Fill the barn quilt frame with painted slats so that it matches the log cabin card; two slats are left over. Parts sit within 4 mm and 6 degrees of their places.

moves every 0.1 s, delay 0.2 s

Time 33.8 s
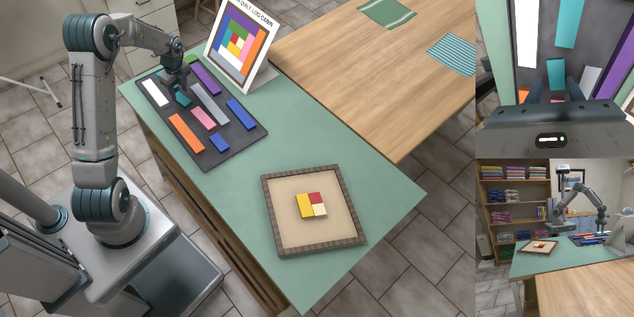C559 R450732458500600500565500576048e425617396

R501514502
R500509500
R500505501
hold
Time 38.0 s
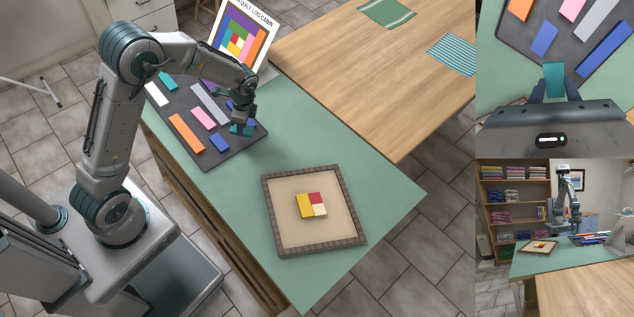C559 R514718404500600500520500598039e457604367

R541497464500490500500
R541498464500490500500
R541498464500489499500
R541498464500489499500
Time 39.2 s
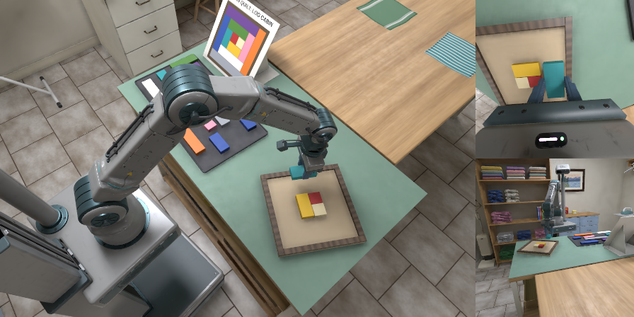C559 R557717365501600499484501599039e482614351

hold
hold
hold
R505505494
R510512489501499501500
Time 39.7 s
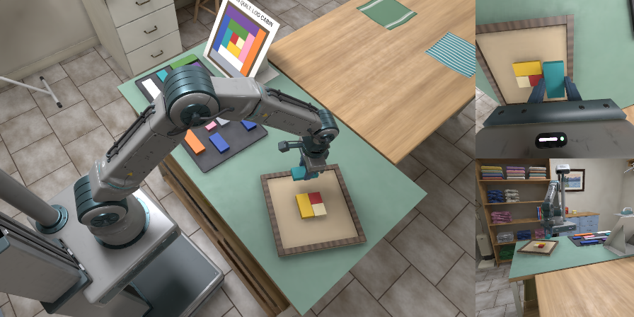C559 R558717365500600500484501599039e483614350

R510521489
R507525493
R503524497
R501521499
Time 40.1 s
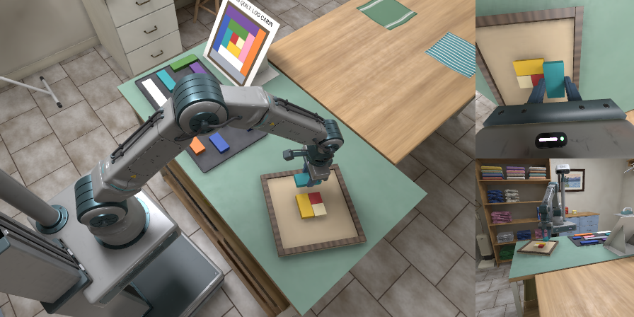C559 R561724361499600500483499598039e488619349

R500516499
R500512500
R500508498
R501506496
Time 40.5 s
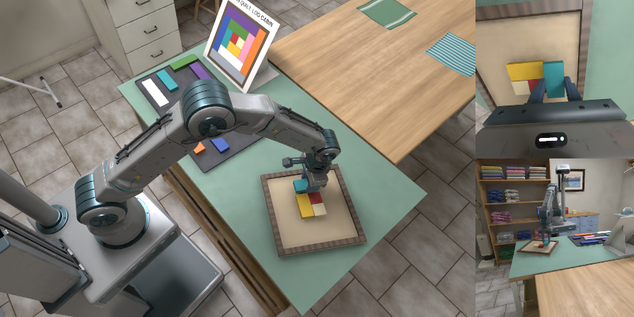C559 R562731361499600500483500598039e490622349

R500505496
R500505498
R500505500
R500503500500500500515
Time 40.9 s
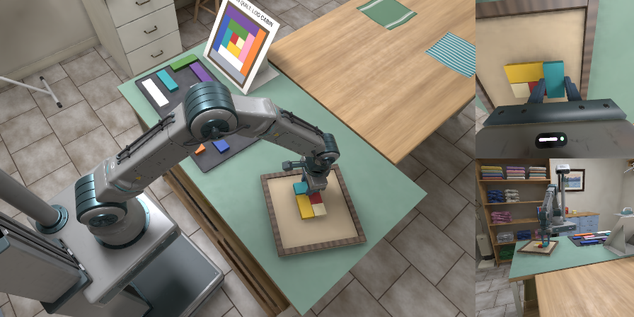C559 R562734359500600500483499598039e492623349

R500501500500500500503
hold
hold
hold
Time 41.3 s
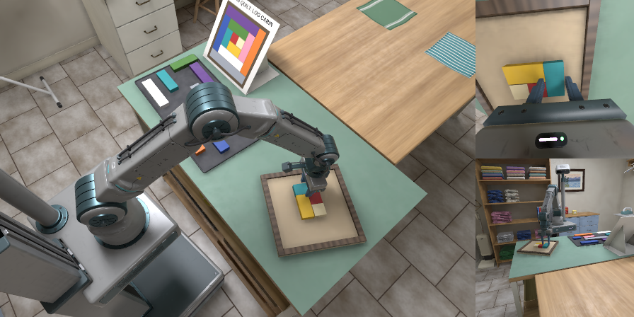C559 R562735359500600500483499598042e492624349

hold
R499487501
R496476504
R485475517500499500500
R474484531500498500506
R466492542500497500500
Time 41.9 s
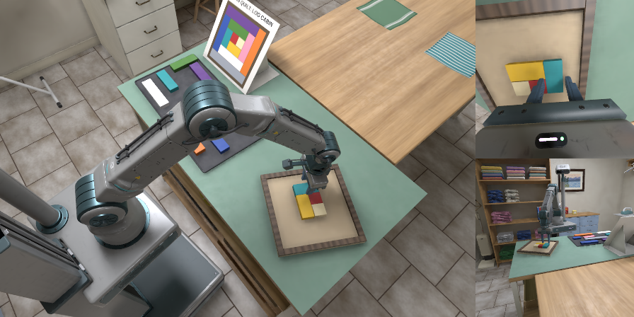C559 R561728361500600501483499598042e488619350

R464495543500497501500
R464497543500496501500
R465497543500496500500
R464498543500496500500
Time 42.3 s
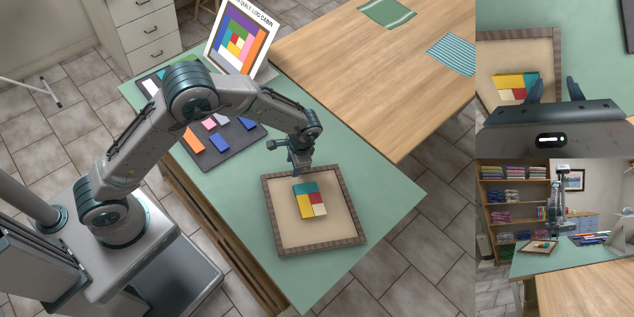C559 R547725377499600501479499598048e479614357

R464497542500496500500
R464498542500496500500
R464497543500496500500
R463498543500496501500
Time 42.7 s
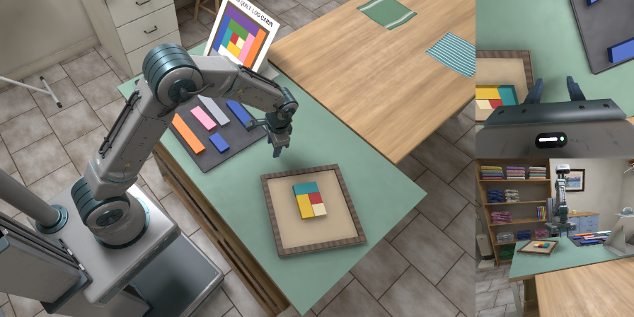C559 R532724395500600500473500596048e470610364

R464498543500496501500
R464499542500496500500
R464499543501495500500
R464499543501495500500
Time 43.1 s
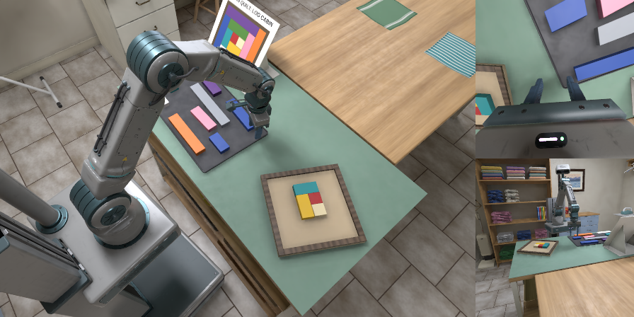C559 R517723413499600500467500594048e463610372

R465500543500496500500
R464501542500496500500
R463501542500496500500
R463500542500496500500
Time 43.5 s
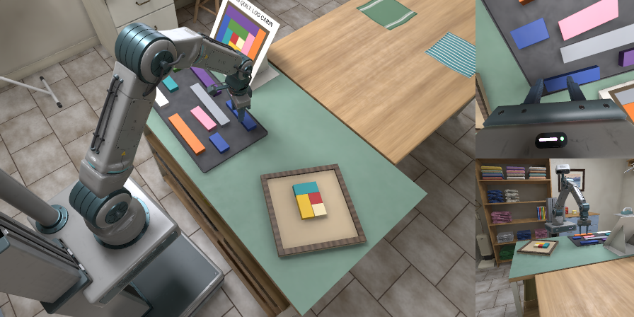C559 R502723431500600500461500592048e456611379

R464501543500496501500e490510519
R465502543500496501500
R465502542501496500500
R463503542501496500500
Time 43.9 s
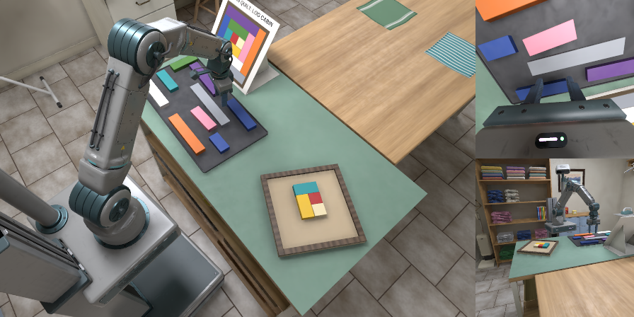C559 R487723449499600500456500590048e451615388

R463503542500496500500
R464503543500495500500
R465503543500495500500
R464503542501496500500
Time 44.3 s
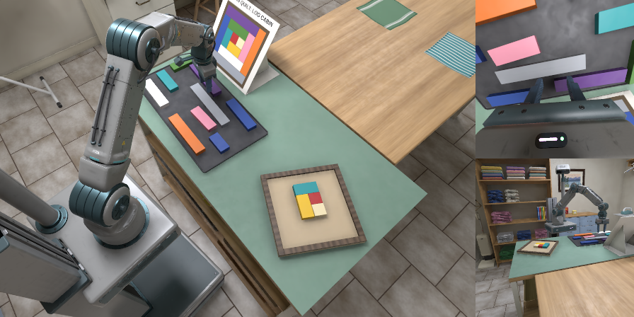C559 R474724464499600500451500587048e447620395

R464504542501496500500
R464503542500496500500
R464504542500496500500
R465504541501497500500
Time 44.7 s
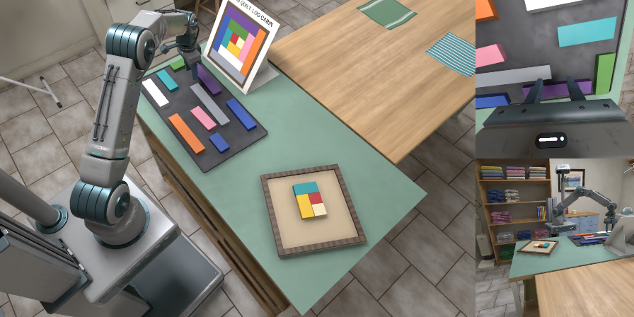C559 R457726485499600500445500584048e438634408

R467505539501497500500
R474510530
R483514520
R492509510
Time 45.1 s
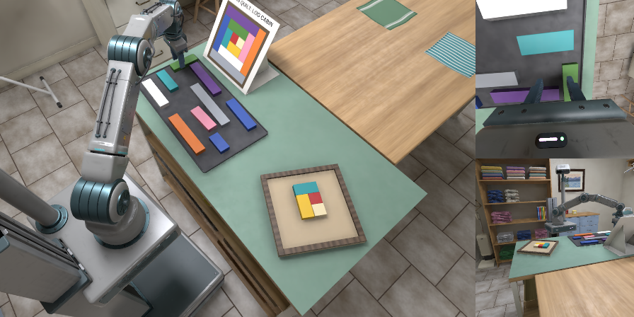C559 R443728502499600500441500581048e432652417

hold
hold
hold
R502508501
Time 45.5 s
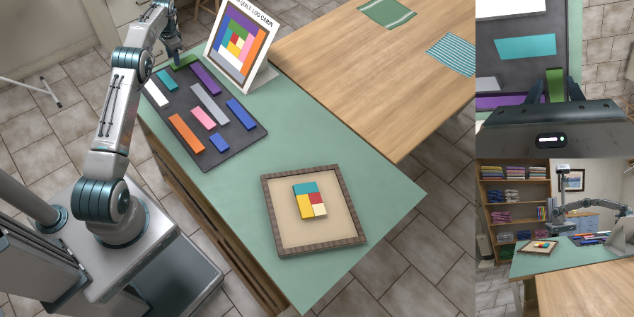C559 R440731505500600500441500581048e431658419

R502515503501499500500
R502517502
R501513501
R501509500
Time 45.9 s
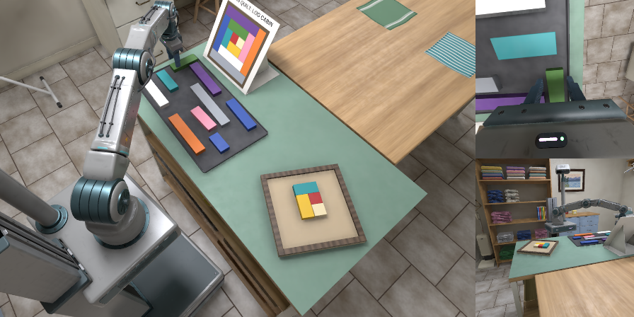C559 R440735506499600501441499580048e431660420

R500506500
hold
hold
hold
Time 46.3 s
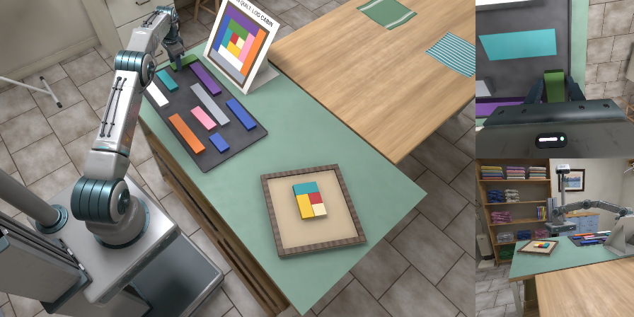C559 R441739506499600501440499580048e431662420

R500500500500500500487
hold
hold
hold
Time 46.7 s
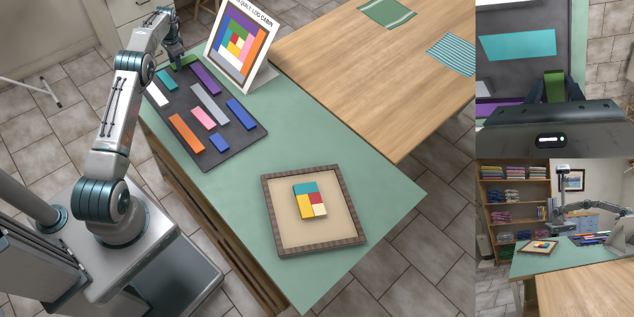C559 R440739506500600501440499580039e431662420

R501499500
hold
hold
hold
hold
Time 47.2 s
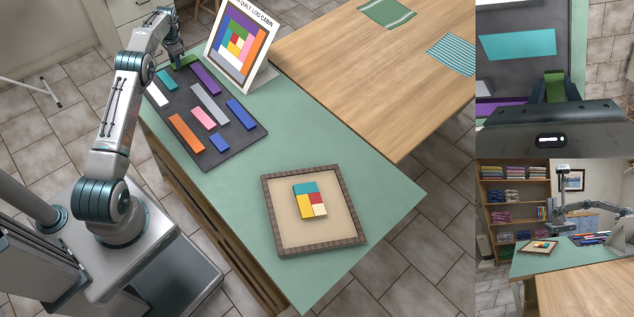C559 R441738506499600501440499580039e431662420

hold
R499499500
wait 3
R500493499
R500485499
R501477499
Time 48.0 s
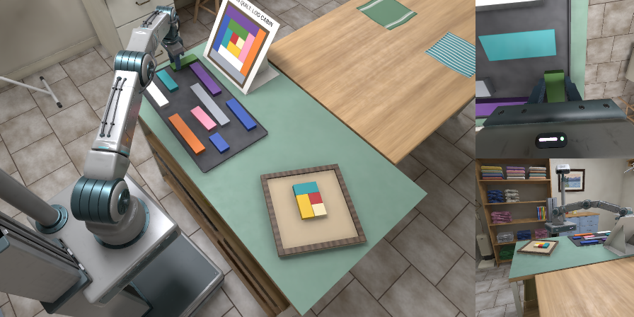C559 R440738506499600501440499580039e431661420

R503475497
R507478492
R511486488
R508493491
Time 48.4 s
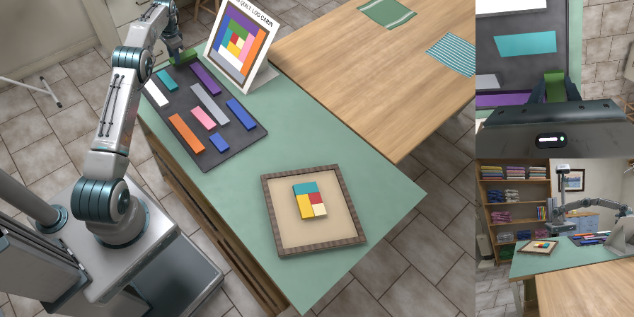C559 R442728505499600501440499580039e432654418

R503498496
hold
R499499500
R501499499
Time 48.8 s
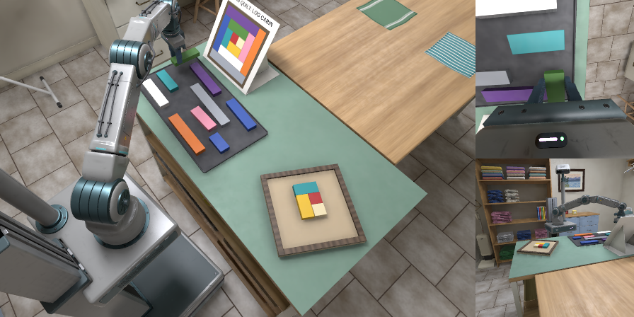C559 R444727502499600501440499580039e433650416

R510498489500501500500
R522497478500504500500
R533494468500509500500
R537494462500514500500
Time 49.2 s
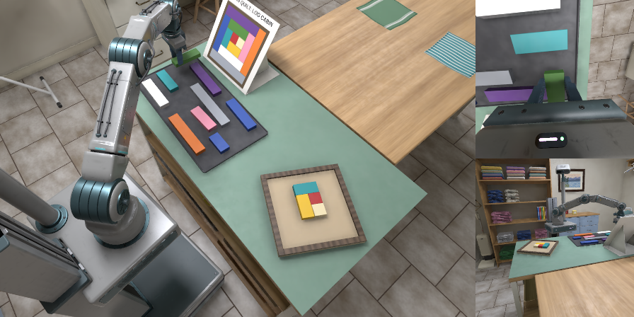C559 R448726498500600501442499582039e435644414

R538494460500517500500
R539494459500518500500
R539494460499518500500
R539495460499518500500
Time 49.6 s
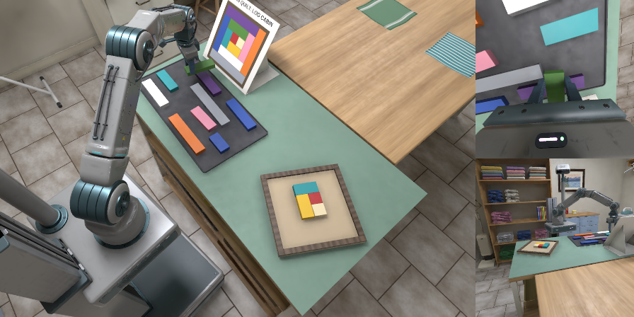C559 R463724482500600502462498593039e441629404

R539495460499519500500
R538495460500519500500
R538495460499519500500
R539495460499518500500
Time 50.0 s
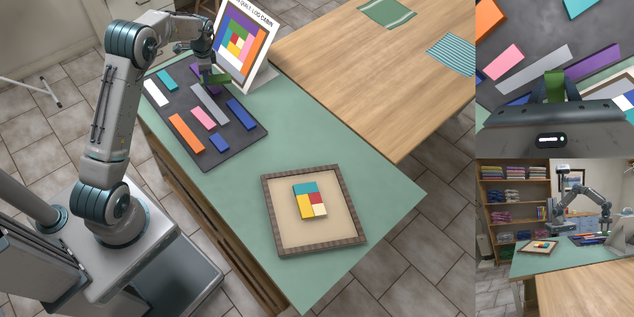C559 R479722465500600501489499599039e446620396

R539496460500518500500
R539496459500519500500
R539496459499519500500
R540496459499519500500
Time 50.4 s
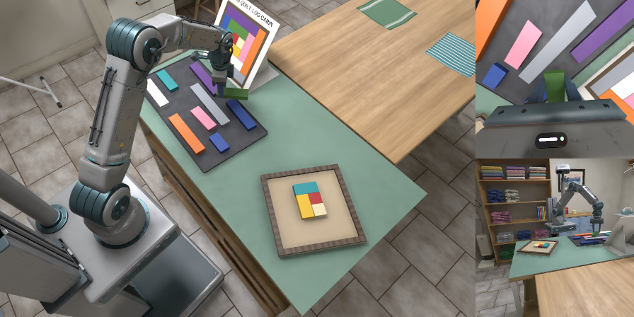C559 R493720450500600501512499599039e449616390

R539497459500519500500
R539497459500518500500
R539497460500518499500
R539497460499519500500
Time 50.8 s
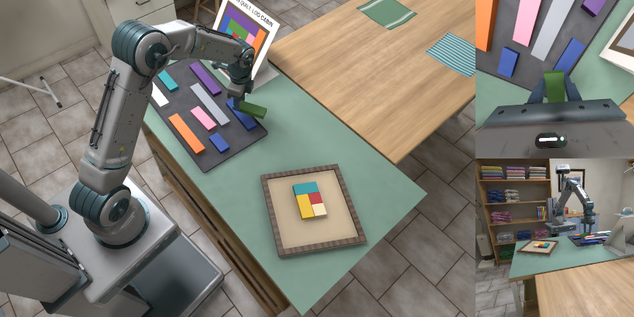C559 R512719431500600501542499591039e456613382

R539497459499519500500
R539497459500518500500
R538498459500518500500
R538498459500519500500
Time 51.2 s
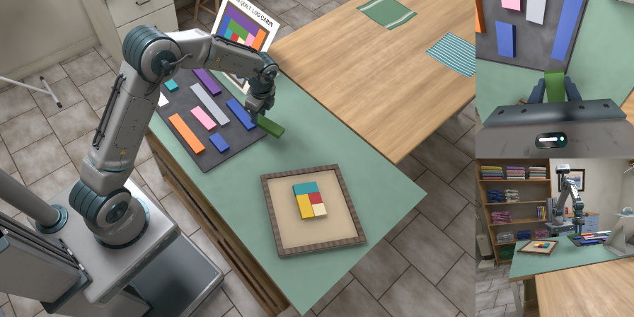C559 R528718414500600500565500576039e463613377

R539498460500519500500
R539498460500519500500
R539499459499518499500
R539499459499518499500
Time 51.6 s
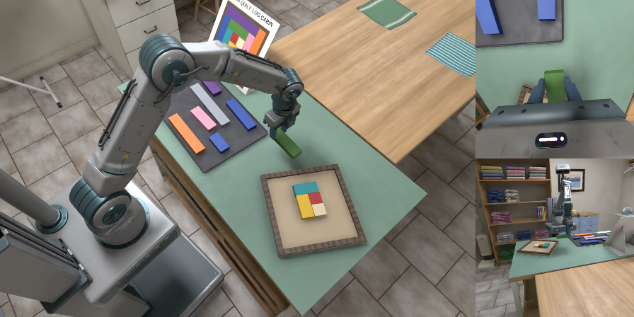C559 R544717397500600500583500556039e471616373

R538499459500519500500
R538499459500519500500
R538499460500517500500
R537500462500513500500
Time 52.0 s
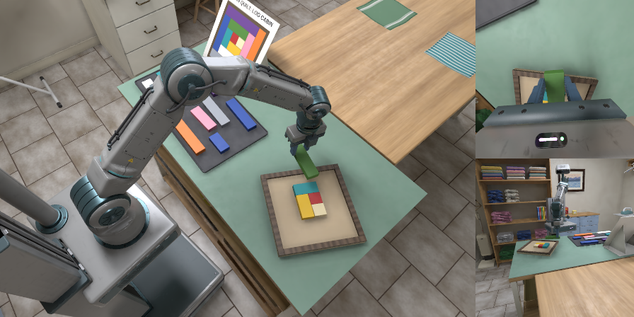C559 R560716380500600500595500531039e481621368

R530500468500508500500
R522500476500504499500
R512499488
hold
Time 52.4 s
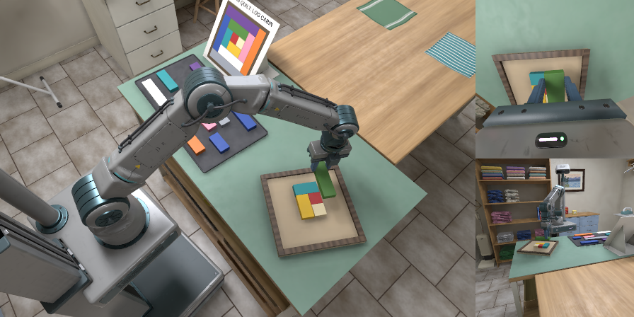C559 R573716366500600500598500518039e490628362

R500500500500500500500
hold
R500501499
R505506496
R510512491
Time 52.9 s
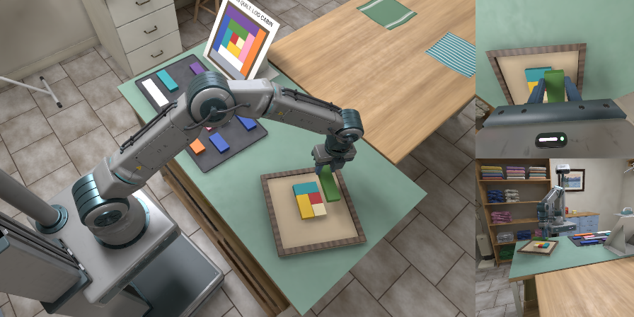C559 R574717365500600500598500518039e491629362

R510520491
R507525494501501500500
R503525498
R501522500
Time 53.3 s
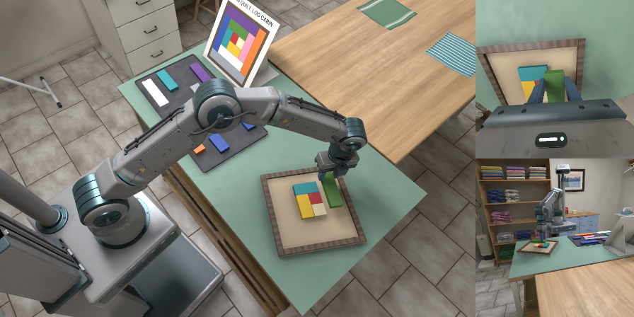C559 R577723362500600500598500518039e494632361

R500517500
R500512500
R498508500
R497506500
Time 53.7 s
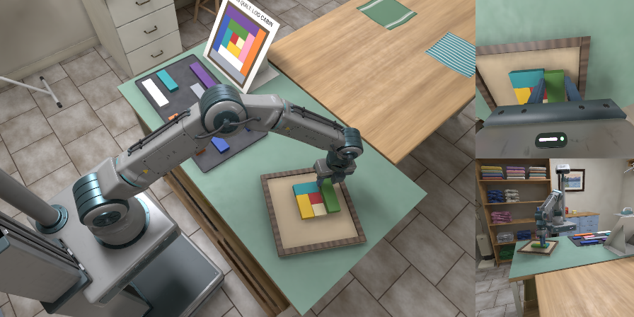C559 R578732362500600501599500517039e497637361

R498505500
R499505500
R500504500
R500502500500500500514
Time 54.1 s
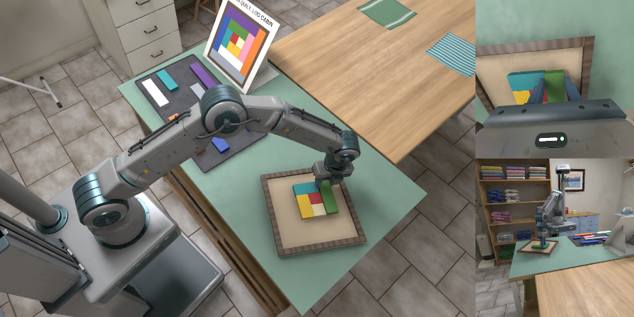C559 R577734362500600501599500517039e498638361

R500500500500500500503
hold
hold
hold
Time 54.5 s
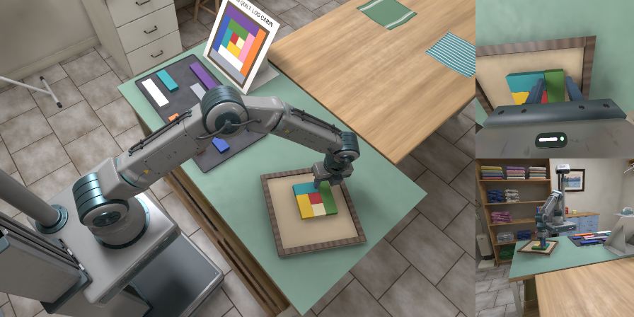C559 R577735362500600501599500517042e498638361

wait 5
R500501500
hold
hold
hold
R500487501
R496476503
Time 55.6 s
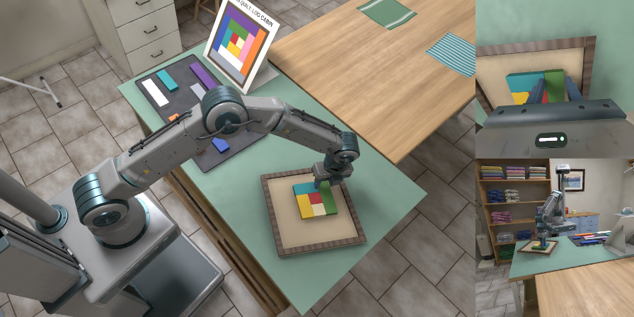C559 R577735362500600501599500517042e498638361

R483474513500498500500
R468482523500496500506
R459489531499495500500
R456494532499494500500
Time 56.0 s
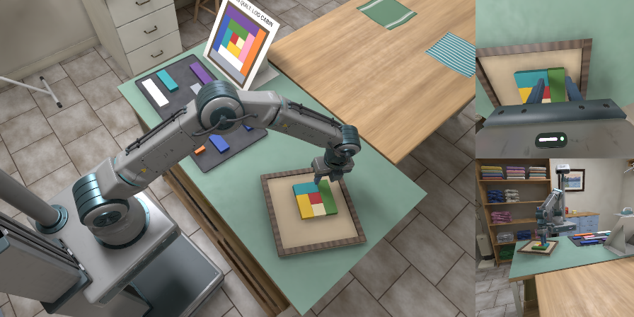C559 R572727365500600501598500519044e491630363

R455496532500493500500
R455496532500493501500
R455496531500493501500
R456497531500493500500
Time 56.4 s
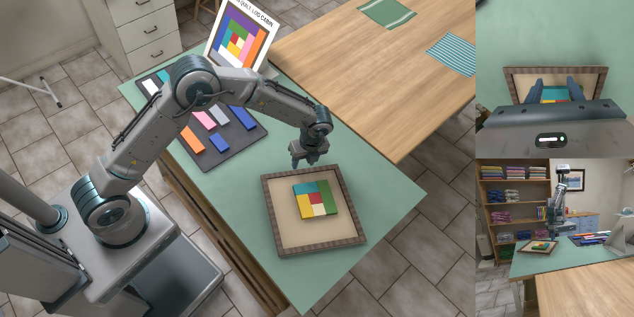C559 R557724377501600500597499526048e481621368

R456498532500494500500
R455498532500494501500
R455499532500493501500
R456500532500493500500
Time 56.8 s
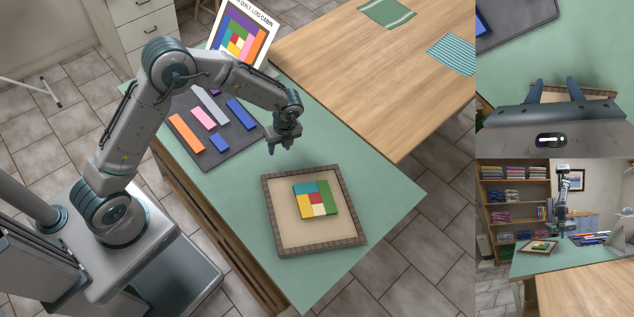C559 R536723392500600501593499536048e466612373

R455501533500493500500
R455502533500494500500
R455502532500493500500
R456503532500493500500
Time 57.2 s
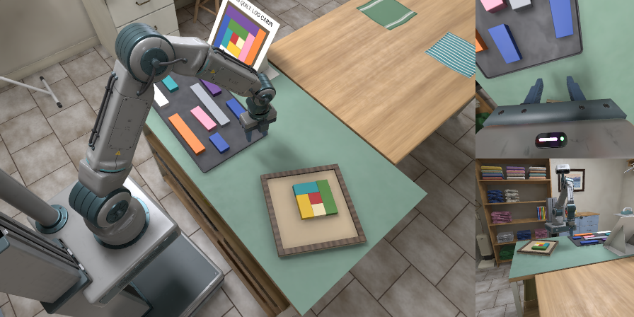C559 R517723406500600501589500546048e455608377

R456504532500493501500
R456504532500494501500
R455504532500494500500
R455505532500493500500
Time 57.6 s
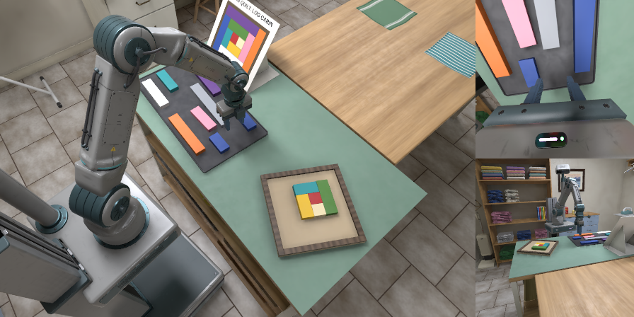C559 R499725419500600500584500554048e445607381

R455506532500493500500
R459507530500494500500
R468510522
R479513514500498500500
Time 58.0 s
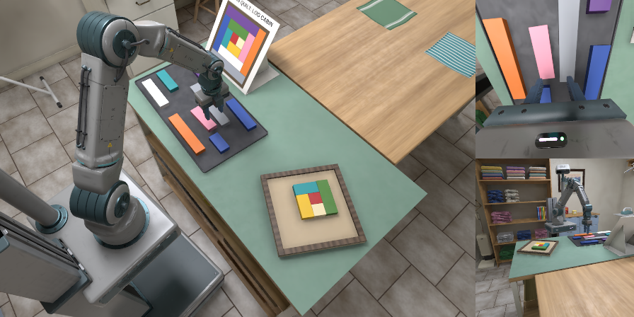C559 R480727433500600500579500562048e436608386

R490510507
hold
hold
hold
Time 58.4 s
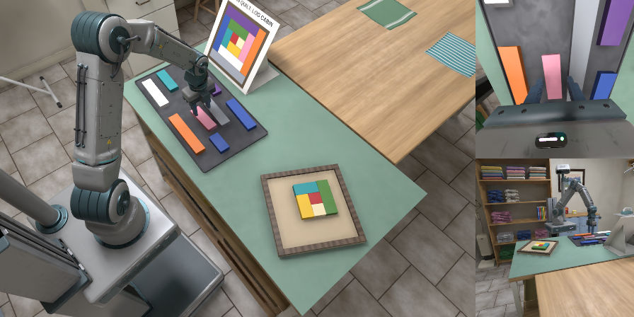C559 R472731438500600500577500564048e434611389

hold
R500507498
R499514497500501501500
R499517497
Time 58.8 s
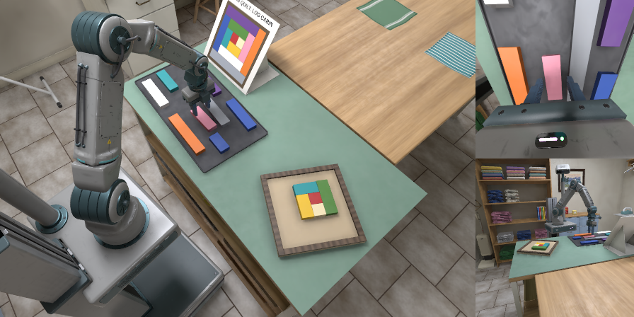C559 R472731438500600500577500564048e434611389

R500514498
R499509499
R499505500
hold
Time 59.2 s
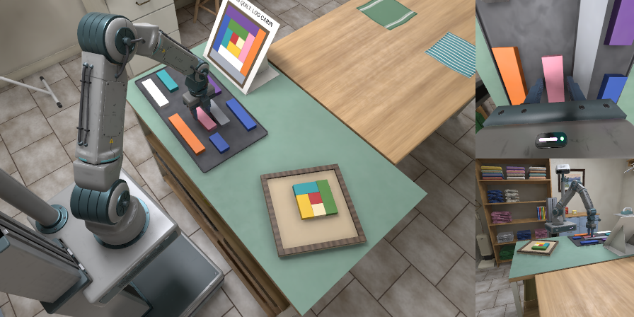C559 R472737437500600500577500563048e436613391

hold
R500500500501500500487
hold
R501500500
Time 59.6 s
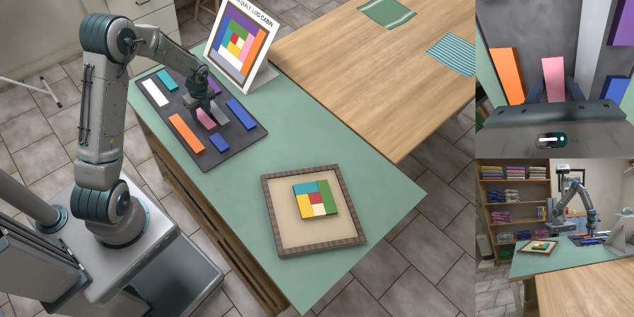C559 R472738437500600500577500563045e436614392

hold
R501500500500500500496
hold
hold
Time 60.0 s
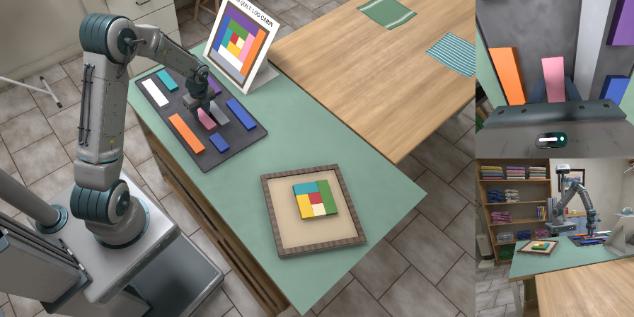C559 R472738437500600501577500563039e436613392

R500492500
R500484500
R501477499
R503475497
R507479492
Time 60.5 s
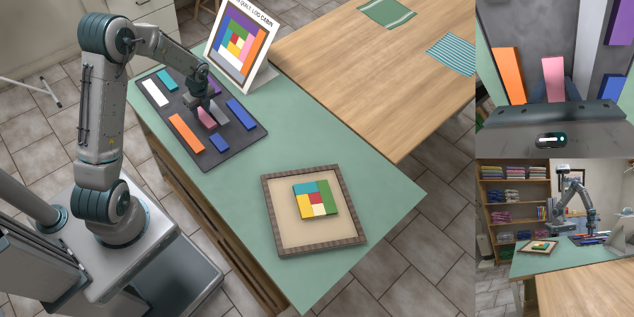C559 R472734437500600501577500563039e435611389

R510486488
R509494491
R504498497
hold
